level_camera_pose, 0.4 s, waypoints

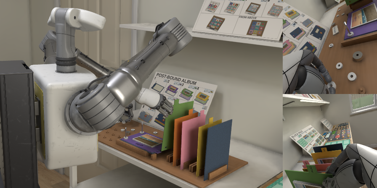R 124 455 1474, 61 64 46, 63 -3 -78, 0, tips 18 45 134, 23 58 135, 6 57 135, -11 52 130. L -73 655 1886, 0 100 0, -99 0 17, 4, tips 17 -36 122, 19 -65 124, 7 -48 71, -11 -45 63. Base. Camera 697, 1 26 97, 100 -3 0
R531614618561564546563497422000t500500500i500500500m500500500r500500500 L482664721500600500401500517004t500500500i500500500m500500500r500500500 B500500500

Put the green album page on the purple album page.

R527612621549563561562524426000t505538478i497477488m500487493r500500501 L481649704500600500401500511000t501493498i501506498m500499497r500499498
